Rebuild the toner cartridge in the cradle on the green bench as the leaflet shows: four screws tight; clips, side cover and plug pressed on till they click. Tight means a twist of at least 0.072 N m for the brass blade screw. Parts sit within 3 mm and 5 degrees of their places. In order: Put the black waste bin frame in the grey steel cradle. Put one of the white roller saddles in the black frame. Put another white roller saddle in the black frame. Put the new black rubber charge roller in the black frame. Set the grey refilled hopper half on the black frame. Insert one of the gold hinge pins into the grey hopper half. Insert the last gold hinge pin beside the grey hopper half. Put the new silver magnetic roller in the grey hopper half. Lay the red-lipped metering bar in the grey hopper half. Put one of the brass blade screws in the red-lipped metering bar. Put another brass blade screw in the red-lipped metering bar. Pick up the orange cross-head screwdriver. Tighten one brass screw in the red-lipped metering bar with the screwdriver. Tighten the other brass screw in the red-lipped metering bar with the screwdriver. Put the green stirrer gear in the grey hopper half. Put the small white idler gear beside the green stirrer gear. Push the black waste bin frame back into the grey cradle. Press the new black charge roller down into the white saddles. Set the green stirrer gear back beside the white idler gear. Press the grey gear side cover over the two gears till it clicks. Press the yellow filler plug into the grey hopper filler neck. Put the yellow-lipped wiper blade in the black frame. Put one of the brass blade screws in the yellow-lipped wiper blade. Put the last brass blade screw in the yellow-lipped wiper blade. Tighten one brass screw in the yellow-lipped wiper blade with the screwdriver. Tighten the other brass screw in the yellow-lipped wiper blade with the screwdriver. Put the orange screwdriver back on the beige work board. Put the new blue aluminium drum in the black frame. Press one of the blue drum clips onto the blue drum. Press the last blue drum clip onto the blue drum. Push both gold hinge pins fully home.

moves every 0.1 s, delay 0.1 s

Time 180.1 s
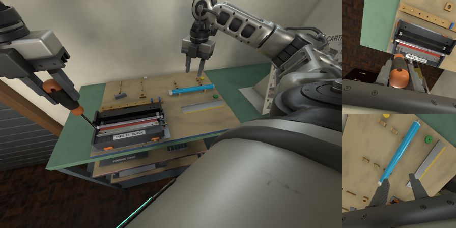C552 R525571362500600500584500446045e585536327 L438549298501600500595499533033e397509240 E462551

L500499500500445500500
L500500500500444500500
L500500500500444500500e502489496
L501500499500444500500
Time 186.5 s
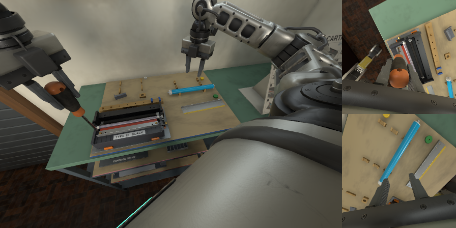C552 R525571362500600500584500446045e585536327 L438551298500600501520499598033e398504238 E462551

L500500500500444500500e503488496
L501499500500444500500
L501499499500444500500
L500500500500444500500
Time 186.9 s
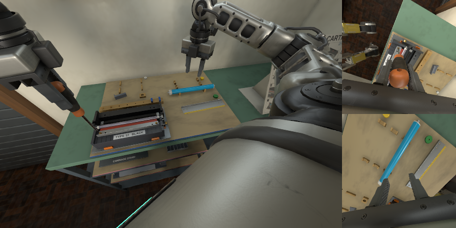C552 R525571362500600500584500446045e585536327 L438551298500600500441499581033e399499237 E462551

L500500500500444500500
L501499500500444500500e506487498
L500499500500444501500
L500500500500444500500
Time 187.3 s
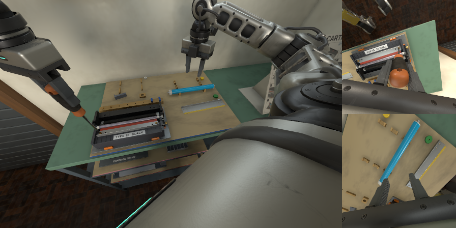C552 R525571362500600500584500446045e585536327 L438551298499600500401499512033e401494236 E462551

L500500500500444500500
L500499500500444500500e509485497
L501500500500444500500
R500500500 L500500501500444500500
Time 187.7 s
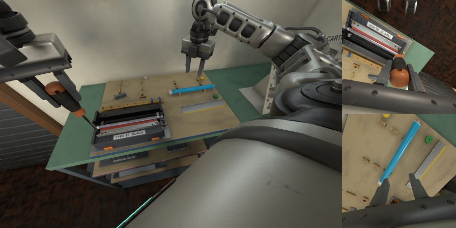C552 R525571362500600500584500446045e585536327 L438551298500600499424499435033e405489235 E462551

L500500501500444500500
L500499500500444500500
L500500500500448500500
L500505500500467500500
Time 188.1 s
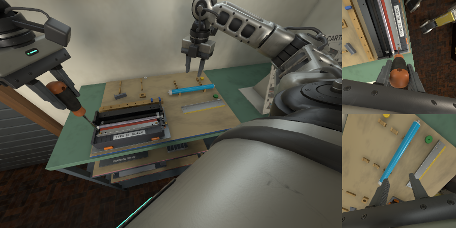C552 R525571362500600500584500446045e585536327 L438551298500600499496499400033e408484234 E462551

L500509500500492500500
L500507500499523500500
L500503500500548500500e492511503
L500503499500559499500
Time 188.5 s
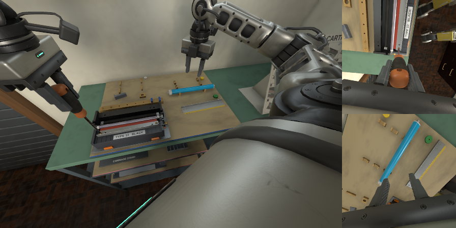C552 R525571362500600500584500446045e585536327 L438552298500600499492499400033e407486235 E462551

L500503499500561499500
L500503500500562500500
L500503500500562500500
L499503499500562499500e492513502
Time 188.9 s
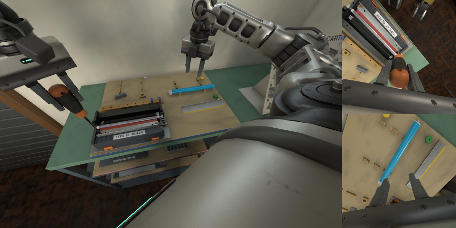C552 R525572362500600500584500446045e585536327 L438553298499600499418499443033e403492236 E462551

L499503499500562499500
L500503499500562500500
L500503500500562500500
L499503500499561500500
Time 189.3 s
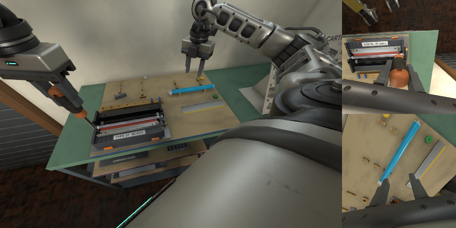C552 R525572362500600500584500446045e585536327 L438553298499600501404499529033e400498237 E462551

L499503500499561500500
L499503500500562499500e495512501
L499503500500562499500
L499503500500562500500
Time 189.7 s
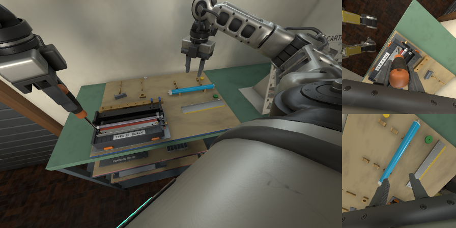C552 R525571362500600500584500446045e585536327 L438553298500600501463499593033e398502238 E462551

L499503500500562500500
L499503501500561500500
L499503501500561500500e498510503
L500503501500562500500
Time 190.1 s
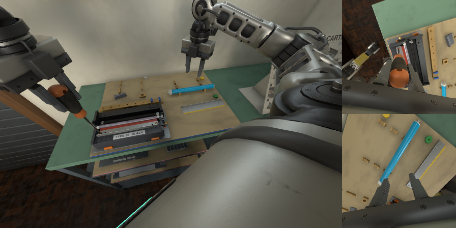C552 R525571362500600500584500446045e585536327 L438553298501600501549499587033e397507239 E462551

L500503500500562500500
L500503500500562500500
L500503501500558500500e499508502
L500503501500537500500
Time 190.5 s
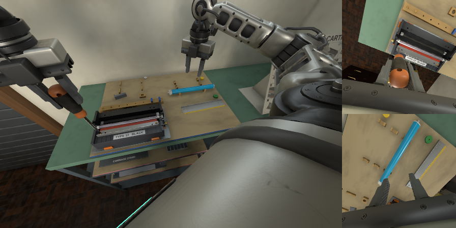C552 R525571362500600500584500446045e585536327 L438553298501600500599499517033e397511240 E462551

L500503500500514500500
hold
hold
L500499500500495500500
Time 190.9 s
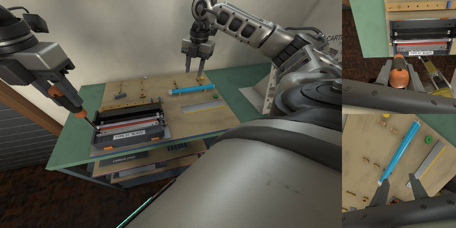C552 R525571362500600500584500446045e585536327 L438553298501600500600499495033e397511240 E462551

L499495500500486500500
L499494500500467500500
L500497500500450500500
L500499500500443500500e501490496
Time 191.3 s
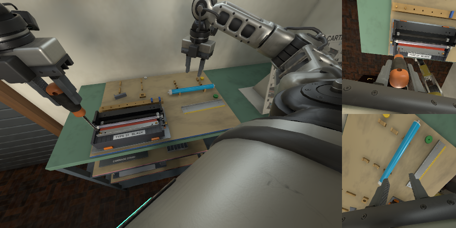C552 R525571362500600500584500446045e585536327 L438551298501600500596499530033e397509240 E462551

L500500500500442500500
L500499499500441500500
L500499499500441499500
L500500500500441500500e502488496
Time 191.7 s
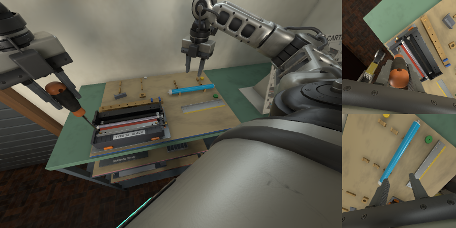C552 R525571362500600500584500446045e585536327 L438551298500600500540499592033e397505238 E462551

L500500500500440500500
L501500500500440500500
L500500500500441500500
L500499500500441500500e505487497
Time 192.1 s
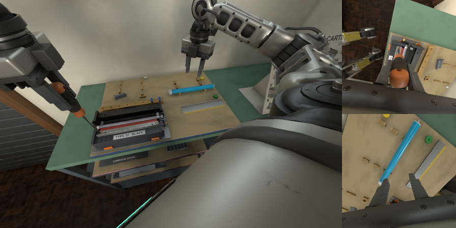C552 R525571362500600500584500446045e585536327 L438551298500600501455499589033e399500237 E462551

L500499500500441500500
L501499500500441500500
L500500500500441500500
L500500500500441501500e507486498
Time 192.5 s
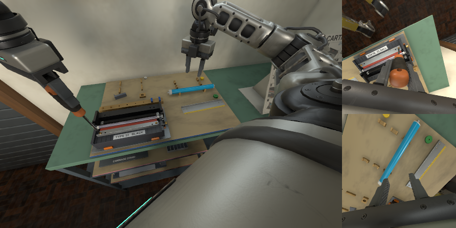C552 R525571362500600500584500446045e585536327 L438551298500600500403500523033e401495236 E462551

L500500500500441500500
L501500500500441500500
L500500500500440500500e510485497
L500499500499440500500
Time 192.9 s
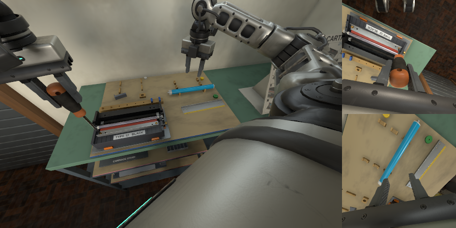C552 R525572362500600500584500446045e585536327 L438551298500600500420499440033e404489235 E462551

L500499500500441500500
L500500501500441500500
L500500500500445500500
L500504500500465500500
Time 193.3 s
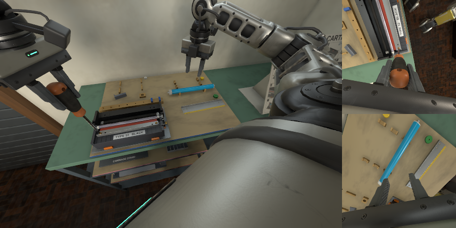C552 R525571362500600500584500446045e585536327 L438551298500600499495499400033e409484234 E462551

L500508500500491500500
L500506500499523500500
L500503500500548500500e492510503
L500503499500559500500
